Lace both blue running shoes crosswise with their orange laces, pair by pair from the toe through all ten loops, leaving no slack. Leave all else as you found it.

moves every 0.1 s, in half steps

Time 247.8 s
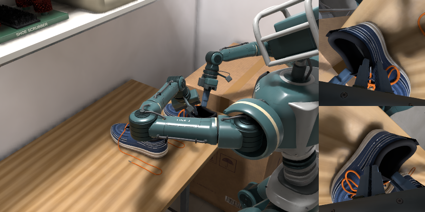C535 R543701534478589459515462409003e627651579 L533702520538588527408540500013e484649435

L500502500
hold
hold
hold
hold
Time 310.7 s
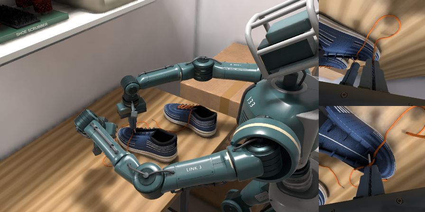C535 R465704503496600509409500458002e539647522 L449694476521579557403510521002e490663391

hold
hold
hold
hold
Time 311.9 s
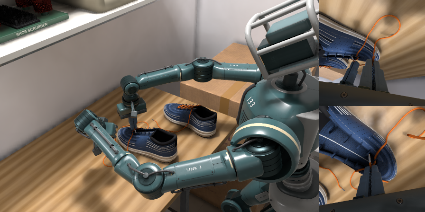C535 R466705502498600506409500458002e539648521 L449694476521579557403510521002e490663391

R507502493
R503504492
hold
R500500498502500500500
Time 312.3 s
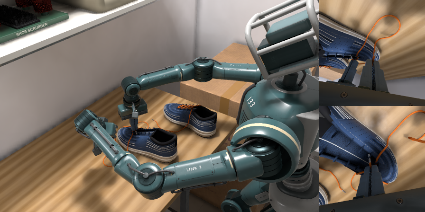C535 R467706501498600505409500458002e539648522 L449694476521579557403510521002e490663391

R502500500510510502500
R504502501520518504500
R504504503523522506500
R504502503525524507500
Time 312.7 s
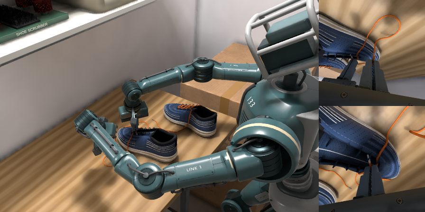C535 R468706501496598519404502471002e539648521 L449694476521579557403510521002e490663391

R506502503525524507500
R504502499523524506500
R504504499523524506500
R504504499523522506500
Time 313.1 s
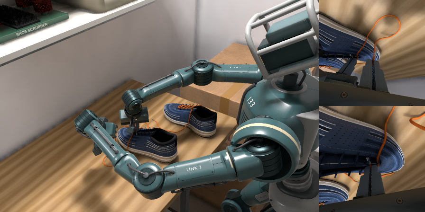C535 R469707501497593537401501489002e537648515 L449694476521579557403510521002e490663391

R505500495511514504500
R504500491498506502500
R504502491480504498500
R503504494466506498500e506496536
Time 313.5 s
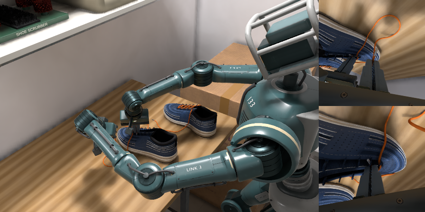C535 R470707500499595532400501495002e537648514 L449694476521579557403510521002e490663391

R501504496458508498500
R501502496460508499500
R501502496476504500500
hold
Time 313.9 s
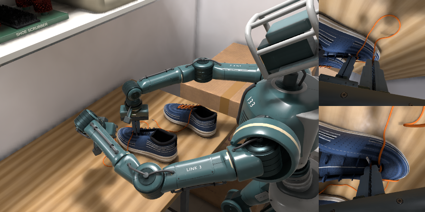C535 R470707499500600509400500499002e539649522 L449694476521579557403510521002e490663391

hold
hold
hold
hold
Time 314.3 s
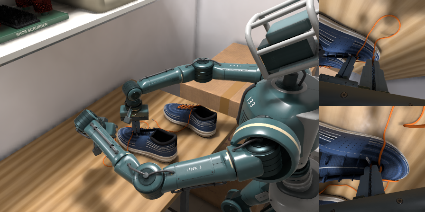C535 R470707499500600510400500499002e539649522 L449694476521579557403510521002e490663391

hold
hold
R502500500498500500510
R502500500498500500506
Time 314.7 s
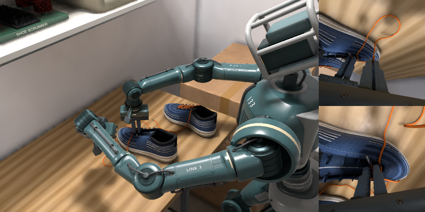C535 R470707499500600509400500499009e539649522 L449694476521579557403510521002e490663391

hold
R500496500
R498486500502500498500
R497482504510496500500
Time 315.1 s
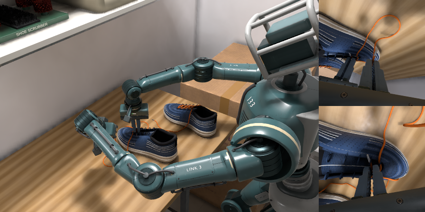C535 R470706499501599510400501499006e539648522 L449694476521579557403510521002e490663391

R497486506520488502500
R497492508526484503500
R497492508528484503505
R497494506520488502500
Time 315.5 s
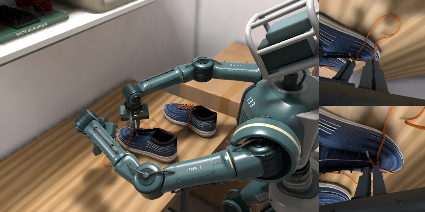C535 R469704501497596528401500488006e538646518 L449694476521579557403510521002e490663391

R499498504510494500500
R500500502
hold
hold
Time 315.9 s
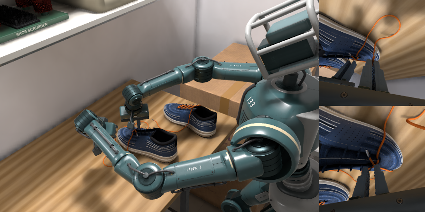C535 R469704501497595531401501487011e538646517 L449694476521579557403510521002e490663391

hold
hold
hold
R498504502510494502503
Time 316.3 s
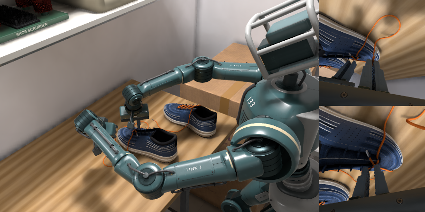C535 R469704501496595531401501486011e538646517 L449694476521579557403510521002e490663391

R495508505522488504500
R495512505523488506496
R495512505519490506500
R497512504512494502500
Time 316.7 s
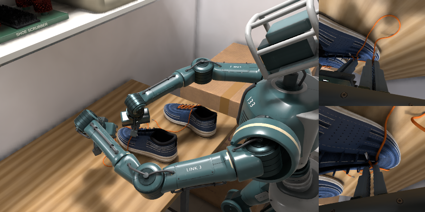C535 R468706502490589545402500478008e537646515 L449694476521579557403510521002e490663391

R498510500
R500508500
hold
hold
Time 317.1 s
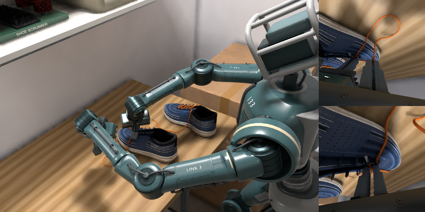C535 R468707502490588546402500478008e537647514 L449694476521579557403510521002e490663391

R500500500500500500492
hold
hold
hold
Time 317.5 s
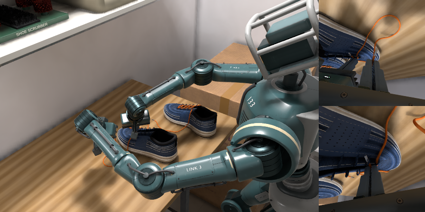C535 R468707502490588546402500478002e537647514 L449694476521579557403510521002e490663391

R500500500500502500500
R504496499500516500500
R509496496498528500500
R509500494486522499500
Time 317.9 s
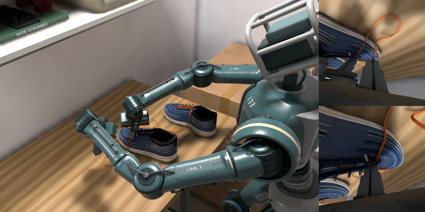C535 R469707501496589545400500491002e537648512 L449694476521579557403510521002e490663391

R506504491472512499500
R503504494464508497500
R502504490464506497500e508498534
R502504490464506497500
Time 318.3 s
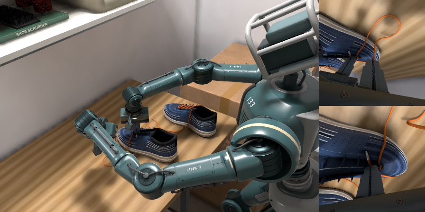C535 R470708499499598521400500496002e538648518 L449694476521579557403510521002e490663391

R499502492468506498500
R501500496478504500500
R500500498492502501510
R500500498500500500507
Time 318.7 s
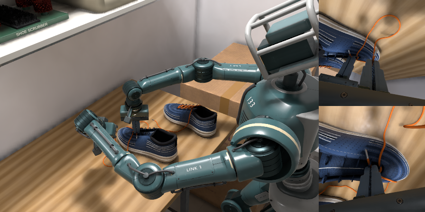C535 R470708499500600508400500499007e539649523 L449694476521579557403510521002e490663391

hold
R500500500
R500498500
R500490500
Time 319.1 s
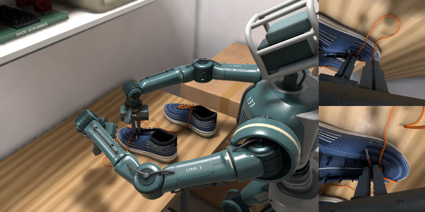C535 R470708499500600509400500499007e539649522 L449694476521579557403510521002e490663391

R500484502504498501500
R499482504514492501500
R497488506522488502500
R495490507528486503500
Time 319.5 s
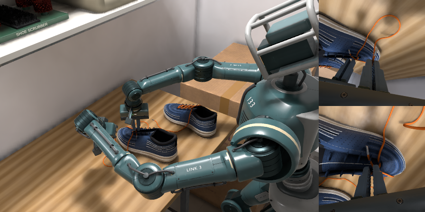C535 R469704500498598520400499492007e539647520 L449694476521579557403510521002e490663391

R496490509528486501504
R499494506518490501500
hold
R500500502
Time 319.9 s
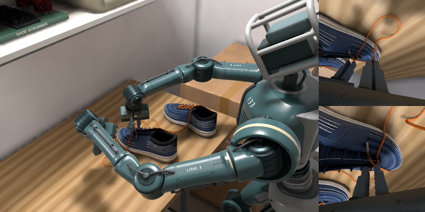C535 R469703501495595530401500486011e538645518 L449694476521579557403510521002e490663391

hold
hold
hold
hold
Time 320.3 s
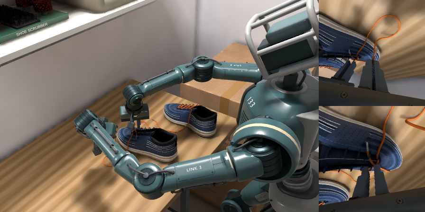C535 R469703501496595530401500487011e538645518 L449694476521579557403510521002e490663391

R504488511500488498503
R509476526500472498500 L502500502498498500500
R514476543500458500500 L504502509494484497500
R518484554498446500500 L507502518487468492500
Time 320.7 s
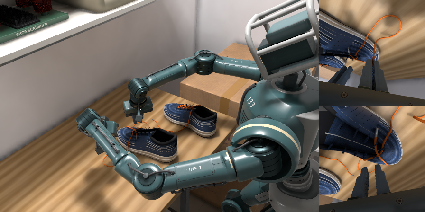C535 R471699507489595529407500464014e541643527 L450694477518581557402512513002e490663391

R520486559498440498500e541478587 L507504526480448488500
R520486557500440498500 L510502534476434485500
R520486555500440500500 L514504535474426485500e494476523
R519488550498440502500 L516504535472426485500
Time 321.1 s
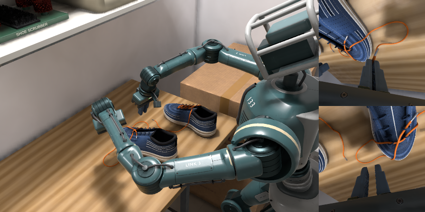C535 R475696519477595521432500426014e550639545 L452695484502589546409521463002e489660394

R518490546498440502500 L518502534473426483500
R515494537497440504500 L517502532473424483500
R511494528496442509500 L517502532473424483500
R508496522496442511500 L520502532473426483500
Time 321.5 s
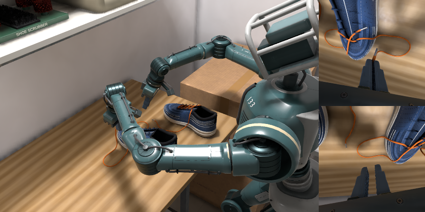C535 R478694527465594507470496405014e562641558 L456695491494597525446518418002e489655407

R508496514494442513500 L522502533473426483500
R507498507493442515500 L521502530474428485500
R505498505493442517500 L523506529478438488500
R505498505491442517500e538520525 L522508526481452490500
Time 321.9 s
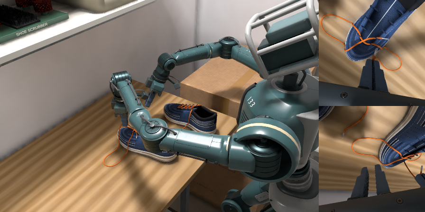C535 R480693529456589485514490401014e572646566 L461696498498600504492504400002e493651426

R505498505491442517500 L520514522489468492500
R507498505491442517500 L521516520495484495500
R509498504492442519500 L519520516
R509498504493446517500 L518522513500498500500e503506507
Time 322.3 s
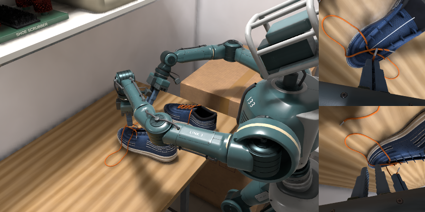C535 R481693530456581461554489417014e578651569 L465700502501600500503500400002e497652434

R506498503496466511500 L511514508
hold
R500500498500498500500 L500500500
hold
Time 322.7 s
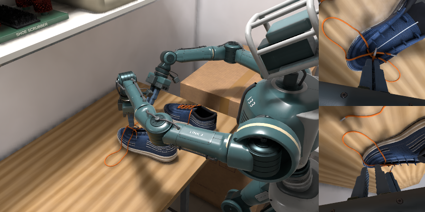C535 R482693530458579455563490423014e578653570 L466701502501600500504500400002e497652434

hold
hold
hold
hold
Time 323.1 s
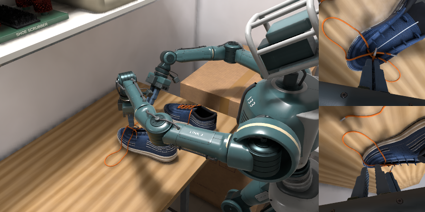C535 R482693530458579456563490423014e578653570 L466701502501600500504500400002e497652434

hold
L502508502499490492500
L504518503501480482500
L504522503502476480500
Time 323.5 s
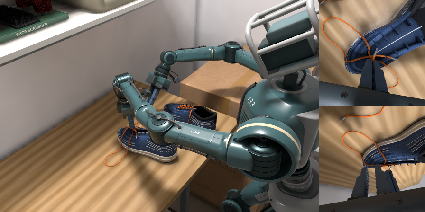C535 R482693530458579456563490423014e578653570 L466704503509600501513500401002e498653436

L502518500503480482500
L502510500502488490500
L502506500
L506502499
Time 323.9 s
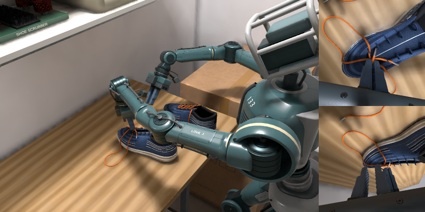C535 R482693530458579456563490423014e578653570 L467706503515599503521500402002e500654438

L509502496500500500500
L509502496
L508502499
hold
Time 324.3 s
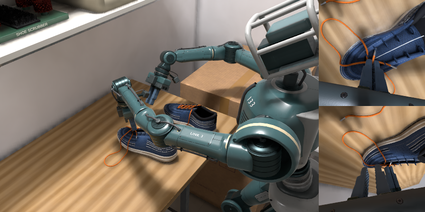C535 R482693530458579456563490423014e578653570 L469706502515599503521500402002e498655436

L502502500500498502500
L498502498495492515500
L498502498489484528500
L499500496485480536500
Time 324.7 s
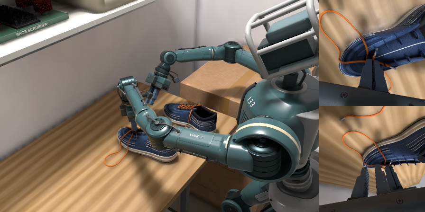C535 R482693530458579456563490423014e578653570 L469707502501600498529498404002e497656434

L499500496485480536500
L501500496487480536500
L502502498487480536500e504490511
L504500499485480536500
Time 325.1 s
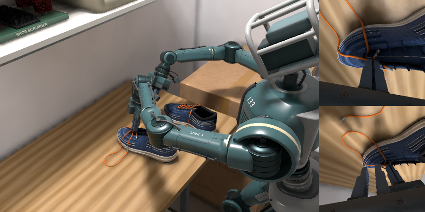C535 R482693530458579456563490423014e578653570 L469707501475596487543499410002e497655434

L505500497486482534500
L508500499492488521500
L508498501499496506500
L508500501506504491500
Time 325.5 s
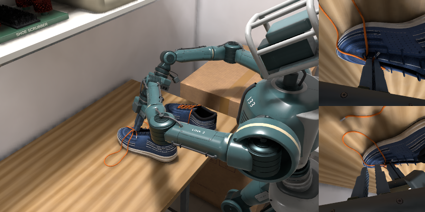C535 R482693530458579456563490423014e578653570 L471707501465592481549500413002e499654437

L506504501510508481500
L504506501513510476500
L504506501513510474500
L504504503509506483500
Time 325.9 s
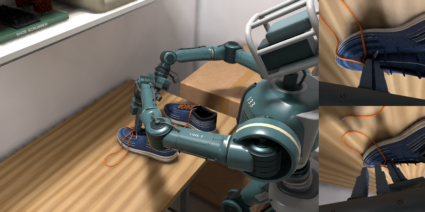C535 R482693530458579456563490423014e578653570 L472708501480598491543500410002e497656433

L502502500503502494500
L500500500
hold
hold
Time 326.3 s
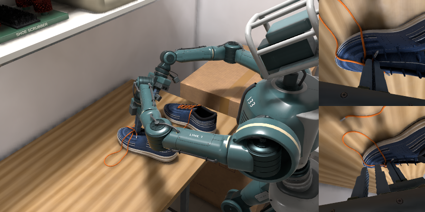C535 R482693530458579456563490423014e578653570 L472708501481598491543500410002e497656432

hold
hold
hold
L500500500500500500510
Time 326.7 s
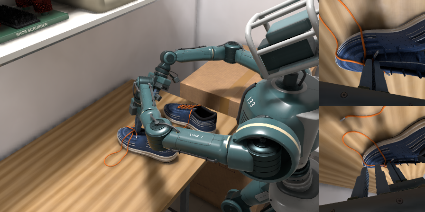C535 R482693530458579456563490423014e578653570 L472708501481598491543500410004e497656432

L500500500500500500506
hold
hold
hold
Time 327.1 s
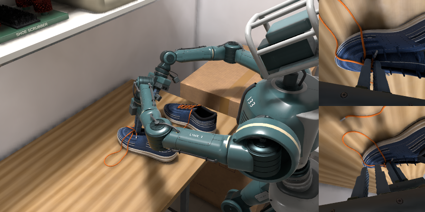C535 R482693530458579456563490423014e578653570 L472708502481598491543500410007e497656432

hold
L500496500
L500486500500502502500
L496480499497508506500
L490482500494518513500
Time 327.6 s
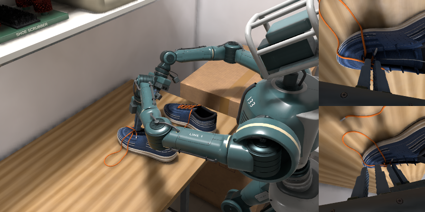C535 R482693530458579456563490423014e578653570 L471705501479597491541500409007e496655432

L490488500493520515504
L494496501496512509500
L496498499
hold
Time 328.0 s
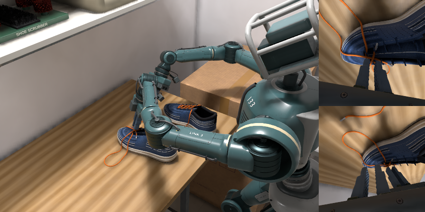C535 R482693530458579456563490423014e578653570 L470704501471595490532500405011e496653432

hold
hold
L494508497497498508500
L489516496495498513503
L492518497496500509500
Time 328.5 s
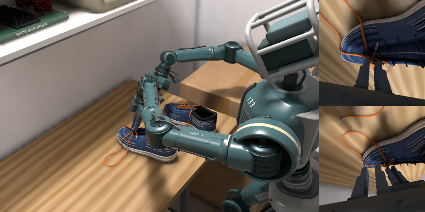C535 R482693530458579456563490423014e578653570 L469706501466593488533500406013e497654432

L498514500499500504496
L500510500
hold
hold
